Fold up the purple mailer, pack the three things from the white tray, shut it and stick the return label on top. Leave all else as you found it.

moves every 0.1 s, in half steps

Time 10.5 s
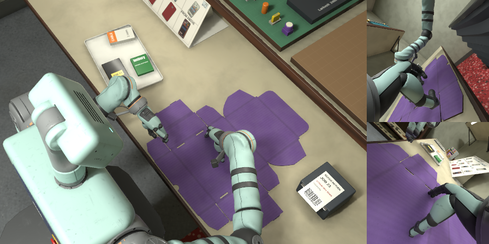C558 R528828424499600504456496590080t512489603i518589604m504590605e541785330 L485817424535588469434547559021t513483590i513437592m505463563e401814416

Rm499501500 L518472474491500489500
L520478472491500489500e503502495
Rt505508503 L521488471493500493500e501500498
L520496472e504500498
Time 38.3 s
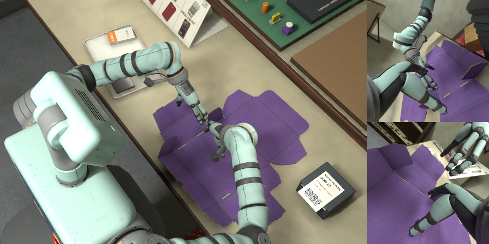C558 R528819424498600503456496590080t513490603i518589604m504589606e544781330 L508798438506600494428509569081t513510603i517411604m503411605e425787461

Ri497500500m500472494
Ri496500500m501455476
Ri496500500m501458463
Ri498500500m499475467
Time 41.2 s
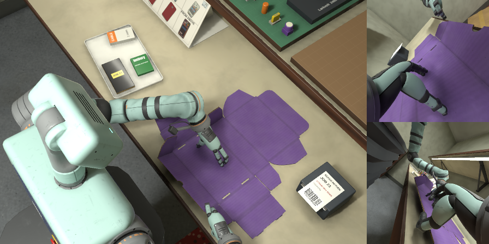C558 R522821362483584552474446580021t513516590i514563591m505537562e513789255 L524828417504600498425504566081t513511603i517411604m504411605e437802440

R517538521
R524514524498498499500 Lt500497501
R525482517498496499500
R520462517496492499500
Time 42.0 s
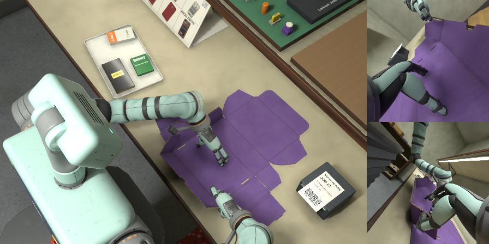C558 R527815372479588543461452578022t513515591i514563591m505537562e529786267 L525828417504600498425504566081t513512603i517411604m504411605e437802440

R473478552491480496500 Lm499498500
R462492547489480495500 Lt499495502
R452506540487480491500
R451516532487482491500 Lt499494502m499497501
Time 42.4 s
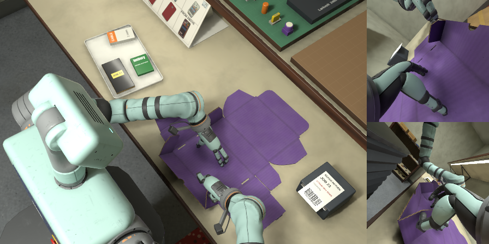C558 R517814383478593531445462574022t513515591i514563591m505537562e538786280 L525828417503600498425504566081t513512603i517411604m504411605e437801440

R455524522489482492500
R465528515491486491500
R473528510493490493500
R482524505495494497500
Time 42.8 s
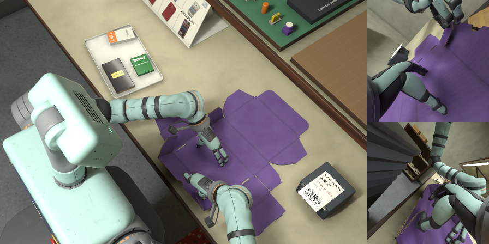C558 R510821385481596522436470571022t513515590i514563591m505537562e540788288 L524828417504600498425504566081t513511603i517411604m504410606e437801440

R489516502 Lm499498500
R494508501t501500500
R499500502 Lt499495501
R513484499503502502500
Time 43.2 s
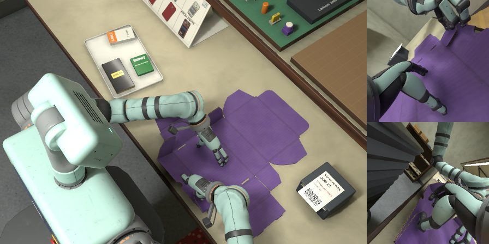C558 R509822385481596522436471571022t514516590i514563591m505537562e539789289 L524828417504600498425504566081t513511603i517411604m503410605e437801440

R528464495505508506500
R542454485509514509500
R553454476515520510500
R558464463516524511500
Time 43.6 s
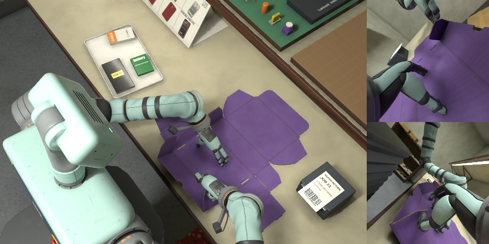C558 R517813382478593531445462574022t514516590i514563591m505537562e539785281 L524828417503600498425504566081t513511603i517411604m504410605e437801440

R557476450515524510500t499500500 Lt499494501
R566490468505520503500 Lt499493501
R580500505493514495500
R587510532489508492500
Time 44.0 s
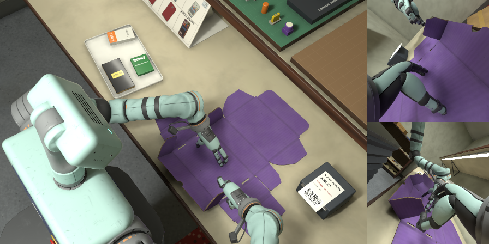C558 R532811377481591538457458580022t513516590i514563591m505537562e538781273 L524828417503600498425503566081t512511603i517411604m503409605e437801440

R592522543487506491500 Lt500493501m500499500
R591530544487508491500 Lt500494501
R588534542487508491500 Lt499495500
R587540537485508487500 Lm499500500
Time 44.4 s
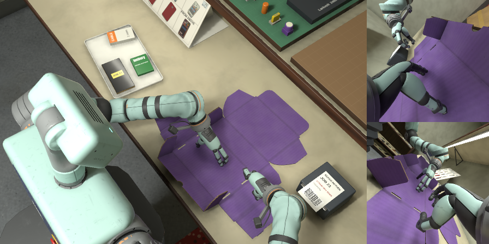C558 R552817386488595529459468585022t513516590i514563591m505537562e545781286 L524828417503600499425503566081t513510603i517411604m504409605e437801441

R586544534482510485500
R583544531480512483500 Lm499500501
R574544527478512482500 Lm499501501
R549530517482508487500
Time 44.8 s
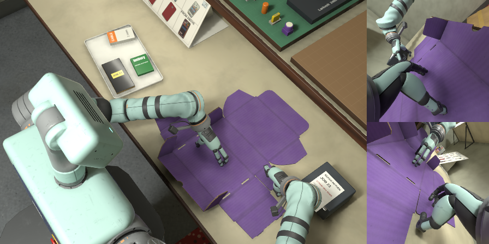C558 R572828392501599514464487592022t513516590i514563591m505537562e549779301 L524828417503600498425503566081t513511602i517411604m504409605e437801441

R520510507 Lm498501501
R503502500500502497500
hold
Lt498495501m498502501
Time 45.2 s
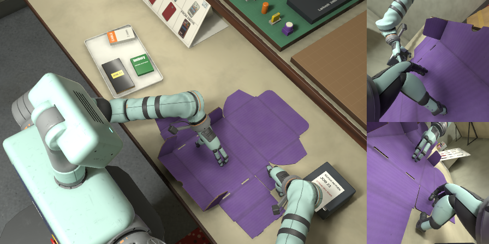C558 R573829392503599513465489593022t513516590i514563591m505537562e549779303 L524828417503600498425503566081t513511602i517411604m503410605e437801441

hold
Lm498502502
Lt498494501
hold
hold
hold
R502498501 Lm499502501
hold
hold
Lm499503501
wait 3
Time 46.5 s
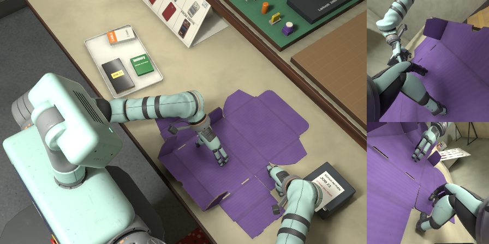C558 R573829392503599513464489593022t513516590i514563591m505537562e549779303 L524828417503600498425504566081t513511602i517411604m503410605e437801440

R498510503502500501500
R495518504504500501500
R494512505 Lm499503500
R494504508
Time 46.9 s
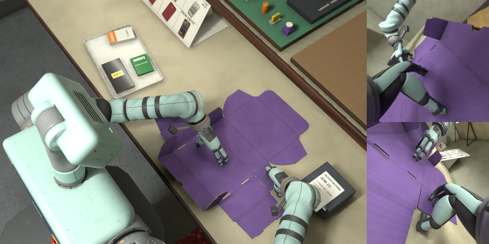C558 R572831393503599515464487593021t513516590i514563591m505537562e548781303 L524828417503600498425504566081t513511602i517411604m503410605e437801440

R493504510 Lt498494501
R493502510502500501500t501499501
R493500510507500505500t501500501
R494498508513500506500 Lm499503502
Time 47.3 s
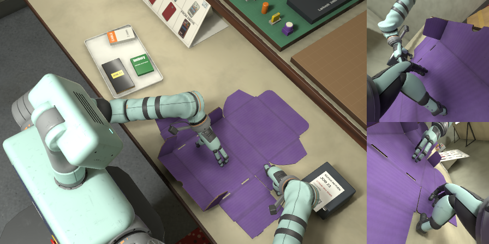C558 R571831394502599516465485592023t512514591i514563591m505537562e548781304 L524828417503600498425503566081t513512602i517411604m503410604e437801440

R495496507515500506500t502502500 Lm499503502
R495494507514500505500 Lt498493501
R495490507515498506500t503504499
R494484505517498507500
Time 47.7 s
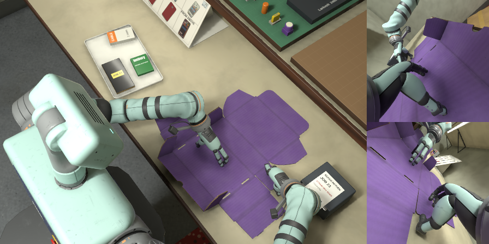C558 R571829395498596527465474590025t512512592i514563591m505537562e546784302 L525828417503600498425504566081t513512602i517411604m503411605e437801440

R494480505517500507500t503506498
R493476507517500507500
R490468510517498507500t504507497
R488466514517498507500
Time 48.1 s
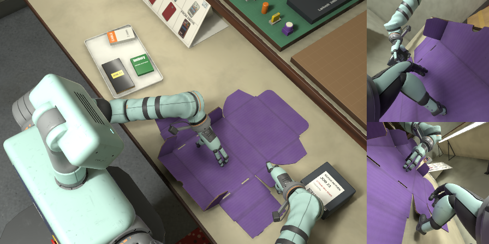C558 R571824395493592539465461585025t512513591i514563591m505537562e544786300 L525828417503600498425504566081t512511602i517411604m503411605e437801440

R488478514511500505500t505507497
Rt505506498 Lm500501502
Rt505505499
Rt505503500
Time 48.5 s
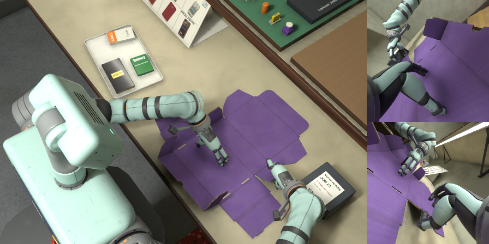C558 R570820396491590543466457583019t513518588i514563591m505537562e544786300 L524828417503600498425504566081t512511602i517411604m503411606e437801440

hold
Rt505501501 Lm500501501
R489498512503500502500t505500502
R483484520505496506500
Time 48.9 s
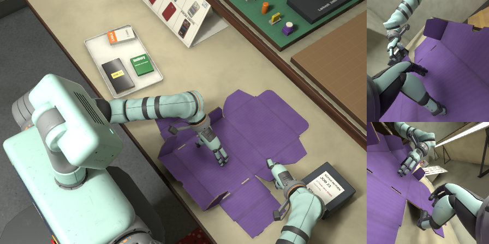C558 R570819396490589544466456583019t513519588i514563591m505537562e544786300 L524828417504600498425504566081t512511602i517411604m503411606e437802440

R478478528506494509500t505499503 Lt499494502
R477476533508494510500t500498502 Lm500500501
R481478531509494511500t497498500 Lm500501500
R483484532506494509500t496498500 Lt499494501
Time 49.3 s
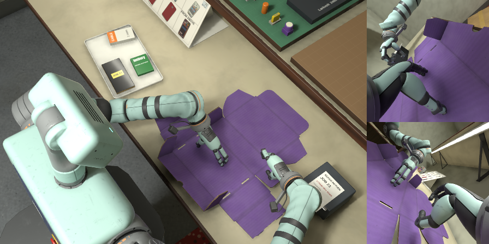C558 R565815403481586548466449579020t516517591i514563591m505537562e544786305 L524828417503600498425504566081t513511602i517411604m504411606e437801440

R485492536502494504500
R486500537496496499500 Lt499495501
R492504536491496496500 Lm500500501
R497508532487496494500
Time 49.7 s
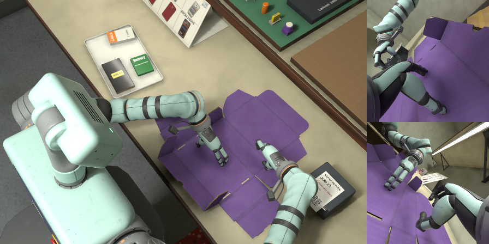C558 R562815409479586546463450578021t514516591i514563591m505537562e545785312 L524828417503600498425503566081t513510602i517411604m504410605e437801440

R496512534481494492500
R487516540475492487500
R480522542470492484500
R475526539470492484500
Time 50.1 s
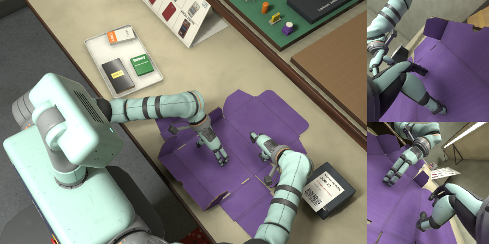C558 R559819418485595527454469583021t514516591i514563591m505537562e547779324 L525828417503600498425504566081t513511602i517411604m504411605e437801440

R478530528473492483500
R483532520476494486500 Lm499500500
R488528514482496490500
R491522509489496492500
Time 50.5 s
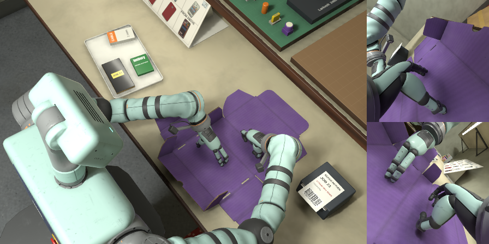C558 R556826423494599509448489585021t514516591i514563591m505537562e545776334 L524828417503600498425503566081t513510603i517411604m504410605e437801440

R497514505492496494500
hold
R505488496503502502500 Lm499500501
R512466486513506506500
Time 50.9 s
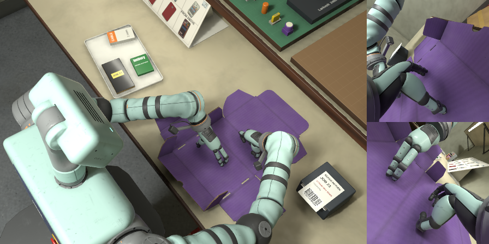C558 R556827423496600507447492584021t514516591i514563591m505537562e545775336 L524828417503600498425503566081t513510603i517411604m504410605e438801440

R522454472518508510500
R537452458518508510500
R545468446513508509500
R547492440
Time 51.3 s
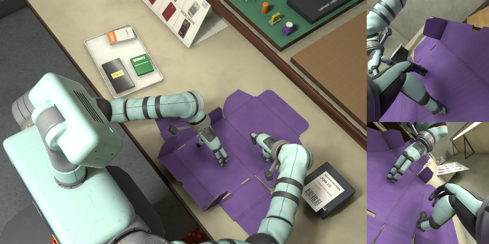C558 R563818414490598519453478586021t514516591i514563591m505537562e549776323 L524828417503600498425503566081t513510603i517411604m503410605e437801440

R543490442
R531458453498498499500e520474461
R518446449e523468450
R516466425496498499500
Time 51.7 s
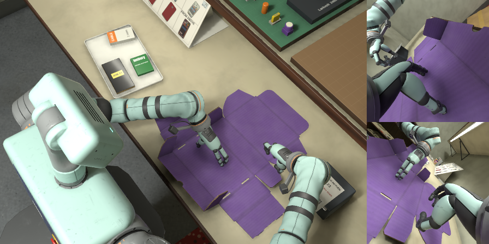C558 R570811402490598519453478586021t514516591i514563591m505537562e553772312 L524828417503600498425503566081t513510603i517411604m503410605e437801440

R511496405496498499500
R498522398496498499500
R487540400496496499500 Lm499500501
R480550407
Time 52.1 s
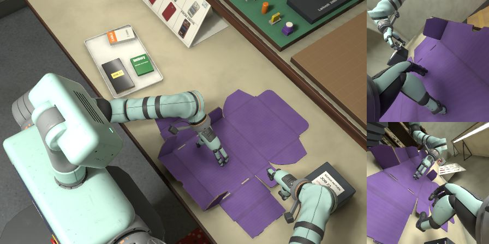C558 R570815380492598516451482585021t514516591i514563591m505537562e551773293 L524828417503600498425503566081t513510603i517411604m503410605e437801440

R478560416496498499500
R481566426496498499500
R485554445496498499500
R493526475
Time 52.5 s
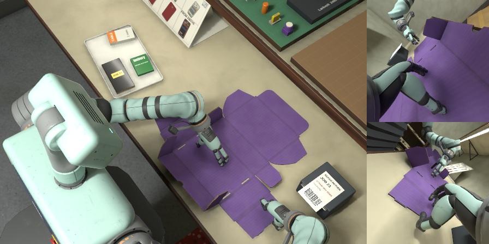C558 R566828364492599514450484585021t514516591i514563591m505537562e545777280 L524828417503600498425503566081t512510602i517411604m503411605e437801440

hold
hold
Lt500495501
R500498500
hold
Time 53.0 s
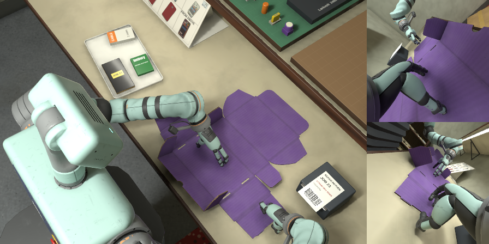C558 R565829363492599513450485585021t514516591i514563591m505537562e544777280 L524828417503600498425503566081t513510603i517411604m503411605e437801440

hold
hold
hold
hold
hold
hold
hold
Lm500499500
hold
hold
hold
hold
hold
hold
hold
hold
hold
Lm500499501
hold
hold
Lm499499501
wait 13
Lm499499500
hold
Lt500496501
hold
hold
hold
hold
hold
hold
hold
hold
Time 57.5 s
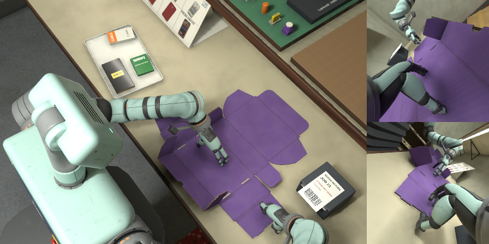C558 R565829363492599513450485585021t514516591i514563591m505537562e544777279 L525828417503600498425503566081t513511603i517411604m503411605e437801440

R511484537504512498500
R520470575508526496500
R523474597509530494500 Lt501495501m500498501
R523488607509530494500
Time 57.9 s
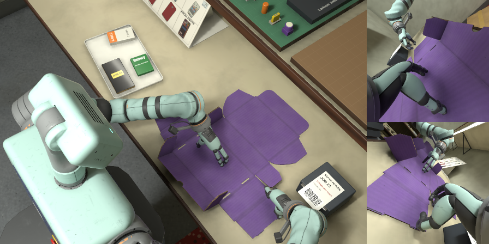C558 R569825374496598518461482590021t514516591i514563591m505537562e546778286 L525828417503600498425503566081t513511603i517411604m503411605e437801440

R525508596509530494500
R525524579509528494500
R514526549510518497500 Lt500496500
R499520526510506500500
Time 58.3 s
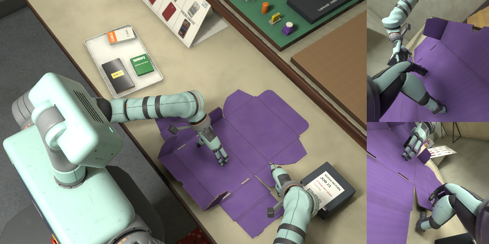C558 R574828393503597524479477595021t514516591i514563591m505537562e546783298 L524828417503600498425503566081t513510603i517411604m504410605e437801441

R489506522513500502500 Lm499499500
R486494527518498503500
R487478525521496505500 Lt500496501m499499500
R489464522522490511500
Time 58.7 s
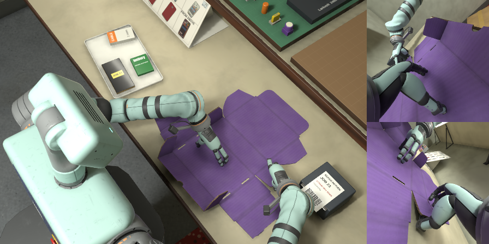C558 R571827399500593537479464591022t514516591i514563591m505537562e543788300 L524828417503600498425503566081t513510602i517411604m504410605e437801441

R489462522520484514500
R489464522515480513500
R489466526510480510500
R487472530503480507500
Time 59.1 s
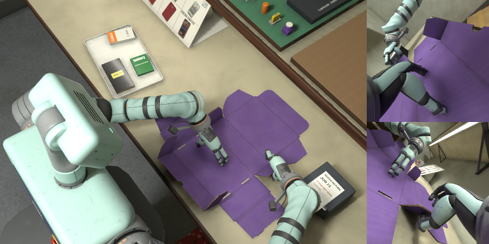C558 R569820404488588546472452583022t514515591i514563591m505537562e543787307 L525828417503600498425503566081t513511602i517411604m504410605e437801440

R482476529498482503500
R478482531496484499500
R477488533492488497500t499500499
R476496534489492495500
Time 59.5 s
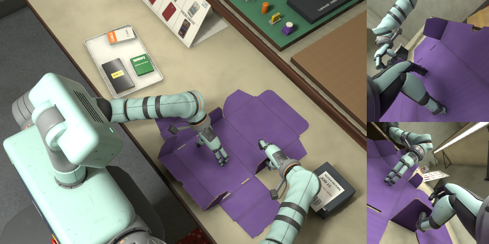C558 R564816411480589542461454580022t514515591i514563591m505537562e545784315 L525828417503600498425503566081t513510602i517411604m504410605e437801441

R477508540481492492500 Lm498499501
R479518544473492486500
R476526542470492484500
R476530534472492485500 Lt500496501
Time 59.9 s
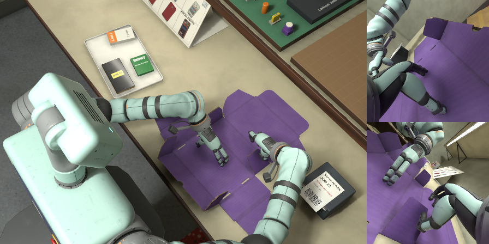C558 R559820419487596524453473584022t513515590i514563591m505537562e546779326 L524828417503600498425503566081t513510602i517411604m503410605e437801440

R481532523476494486500
R487532515480496486500
R490524510485496490500t501500500
R494516505490496493500t501501501
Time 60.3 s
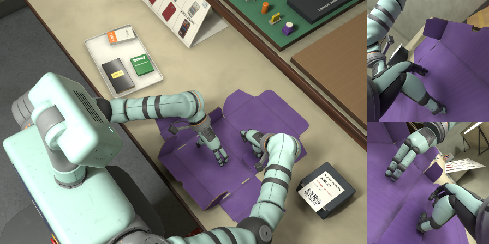C558 R556827423495599509448489585022t513515590i514563591m505537562e545776335 L524828417503600498425504567081t513510602i517411604m503410605e437801440

R498508503
R503498500500500500500
R510476490508504506500 Lm499500500
R519456479515506510500e521496456
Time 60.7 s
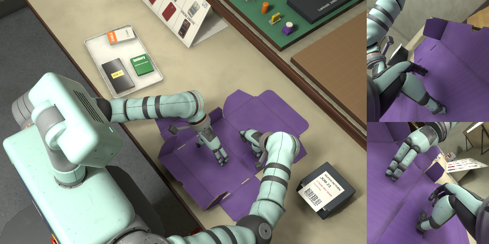C558 R556826422495600509448490585021t514516591i514563591m505537562e545776334 L524828417503600498425503567081t513510602i517411604m503410605e437801440

R531452463518508510500
R542460451516508509500t500499500
R547480443510506507500
R545496439
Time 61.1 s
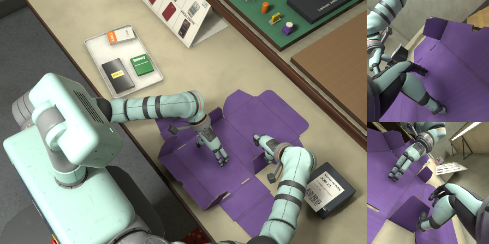C558 R564818413490598520453478586021t514516591i514563591m505537562e550776321 L524828417503600498425503566081t513510602i517411604m503410605e437801441

R526478445499498502500
R505454447
R496464433497498498500
R491490415
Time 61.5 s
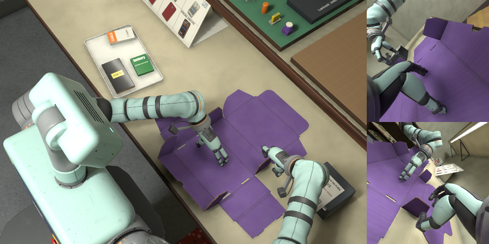C558 R567812399491598519453479585022t514515591i514563591m505537562e552774308 L525828417503600498425503567081t513510602i517411604m503410605e438801441

R489512404497498500500
R492528399496498499500
R500542402494496498500
R504552410494496498500
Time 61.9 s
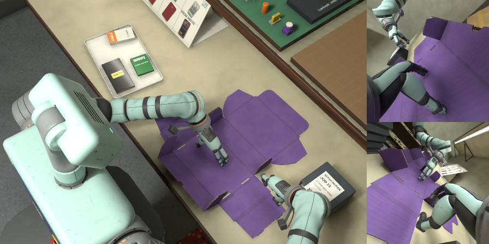C558 R566816380492598517451481585022t514515591i514563591m505537562e549775289 L524828417503600498425503566081t513510602i517411604m503410605e437801441

R501558422496498499500
R495558438496498499500
R495536465
hold
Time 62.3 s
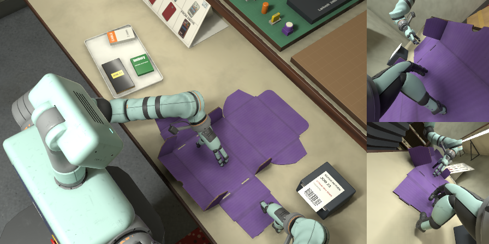C558 R566828364493599514450484585022t514515591i514563591m505537562e544778280 L524828417503600498425503566081t513511602i517411604m503410605e437801441

hold
hold
Lm499500501
hold
R499498504
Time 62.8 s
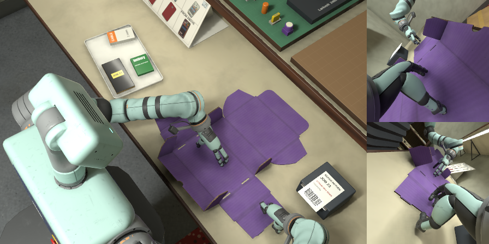C558 R566829363493599514450485585022t514515591i514563591m505537562e544778280 L524828417503600498425503566081t513511602i517411604m503410605e437801441

R501500506
hold
Lm500499501
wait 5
Lm499499501
hold
hold
hold
Lm499499500
